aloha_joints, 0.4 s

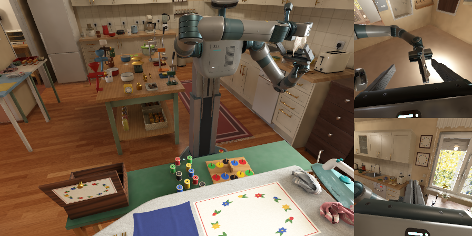R joints 113 17 -99 99 30 31 -100, 465 237 1499, -34 94 0, 94 34 0, 2. L joints 5 40 9 139 144 -28 119, 432 204 1408, 28 -76 58, 94 35 0, 126. Torso joints 844. Base. Camera 1242 -607 1633, -82 21 -54, 27 96 -3
[0.083, 0.692, 0.158, 2.424, 2.512, -0.496, 2.068, 0.98, 1.971, 0.296, -1.723, 1.734, 0.529, 0.534, -1.750, 0.02, 0.844, 0.000, 0.000, 0.000]

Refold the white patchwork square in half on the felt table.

[0.107, 0.428, 0.179, 2.394, 2.501, -0.568, 2.023, 0.98, 1.971, 0.294, -1.723, 1.733, 0.529, 0.532, -1.751, 0.00, 0.845, 0.000, 0.000, 0.000]
